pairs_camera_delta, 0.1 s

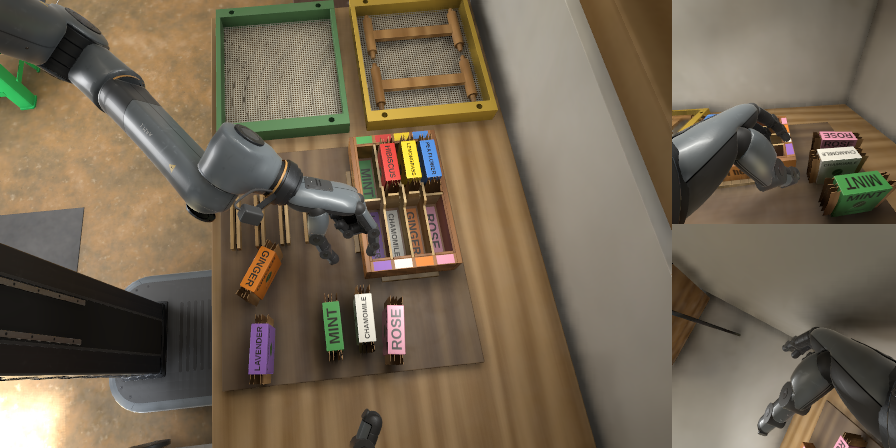R 69 208 336, 68 -69 24, 71 70 2, 96, tips 17 -13 122, 29 106 124, 6 107 125, -18 107 121. L 23 40 629, 27 79 56, -95 31 2, 26, tips 16 -17 123, 26 -75 125, 6 -44 75, -13 -40 67. Camera 722, 0 -34 -94

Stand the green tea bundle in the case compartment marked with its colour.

R: position x=+0 y=+0 z=+0 | L: position x=-16 y=+44 z=-16 rotation rx=+0.2 ry=+0.6 rz=+0.3 grip=+1 thumb thumb_x=+0 thumb_y=+0 thumb_z=+0 index index_x=-1 index_y=+0 index_z=+0 middle middle_x=+0 middle_y=+0 middle_z=+0 ring ring_x=+0 ring_y=+0 ring_z=+0
